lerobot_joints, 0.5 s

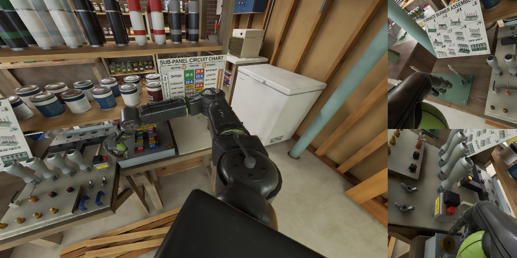R joints 86 61 -92 107 68 -52 31, 520 -235 909, 0 1 -100, 92 39 1, 16, tips 15 25 124, 15 68 125, 6 44 74, -10 40 66, -21 39 60. L joints 101 31 -69 85 68 -95 50, 574 138 1145, 0 0 -100, -100 0 0, 96, tips 15 12 123, 21 -106 124, 4 -106 125, -13 -107 122, -28 -104 102. Torso joints 384. Base. Head -61 40. Camera 65 -76 1363, 37 -67 -64, -88 -48 0
{"right_j1.pos": 85.8, "right_j2.pos": 61.1, "right_j3.pos": -91.7, "right_j4.pos": 107.4, "right_j5.pos": 68.5, "right_j6.pos": -51.8, "right_j7.pos": 30.6, "right_grip.pos": 17, "right_thumb_x.pos": 14.7, "right_thumb_y.pos": 24.8, "right_thumb_z.pos": 124.2, "right_index_x.pos": 15.2, "right_index_y.pos": 68.4, "right_index_z.pos": 125.0, "right_middle_x.pos": 6.3, "right_middle_y.pos": 43.6, "right_middle_z.pos": 74.4, "right_ring_x.pos": -9.8, "right_ring_y.pos": 40.5, "right_ring_z.pos": 65.9, "right_little_x.pos": -21.4, "right_little_y.pos": 38.8, "right_little_z.pos": 59.9, "left_j1.pos": 101.4, "left_j2.pos": 30.5, "left_j3.pos": -68.8, "left_j4.pos": 85.3, "left_j5.pos": 67.5, "left_j6.pos": -95.2, "left_j7.pos": 49.7, "left_grip.pos": 100, "left_thumb_x.pos": 15.0, "left_thumb_y.pos": 12.0, "left_thumb_z.pos": 123.1, "left_index_x.pos": 21.1, "left_index_y.pos": -105.6, "left_index_z.pos": 124.2, "left_middle_x.pos": 4.0, "left_middle_y.pos": -106.2, "left_middle_z.pos": 125.3, "left_ring_x.pos": -12.6, "left_ring_y.pos": -106.9, "left_ring_z.pos": 121.5, "left_little_x.pos": -28.2, "left_little_y.pos": -104.4, "left_little_z.pos": 102.2, "t1.pos": 384.0, "forward.pos": 0.0, "left.pos": 0.0, "turn_left.pos": 0.0, "pan.pos": -61.1, "tilt.pos": 39.9}

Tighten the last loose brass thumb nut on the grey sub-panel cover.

{"right_j1.pos": 85.6, "right_j2.pos": 61.1, "right_j3.pos": -91.7, "right_j4.pos": 107.3, "right_j5.pos": 68.3, "right_j6.pos": -51.6, "right_j7.pos": 30.8, "right_grip.pos": 17, "right_thumb_x.pos": 14.8, "right_thumb_y.pos": 25.4, "right_thumb_z.pos": 124.7, "right_index_x.pos": 14.8, "right_index_y.pos": 68.2, "right_index_z.pos": 125.0, "right_middle_x.pos": 6.1, "right_middle_y.pos": 43.9, "right_middle_z.pos": 74.4, "right_ring_x.pos": -10.0, "right_ring_y.pos": 41.1, "right_ring_z.pos": 65.3, "right_little_x.pos": -21.6, "right_little_y.pos": 38.8, "right_little_z.pos": 59.6, "left_j1.pos": 101.4, "left_j2.pos": 30.5, "left_j3.pos": -68.8, "left_j4.pos": 85.3, "left_j5.pos": 67.5, "left_j6.pos": -95.2, "left_j7.pos": 49.7, "left_grip.pos": 100, "left_thumb_x.pos": 15.0, "left_thumb_y.pos": 11.9, "left_thumb_z.pos": 123.1, "left_index_x.pos": 21.1, "left_index_y.pos": -105.6, "left_index_z.pos": 124.2, "left_middle_x.pos": 4.0, "left_middle_y.pos": -106.2, "left_middle_z.pos": 125.3, "left_ring_x.pos": -12.6, "left_ring_y.pos": -106.9, "left_ring_z.pos": 121.5, "left_little_x.pos": -28.2, "left_little_y.pos": -104.4, "left_little_z.pos": 102.2, "t1.pos": 384.0, "forward.pos": 0.0, "left.pos": -0.1, "turn_left.pos": 0.0, "pan.pos": -61.1, "tilt.pos": 39.9}
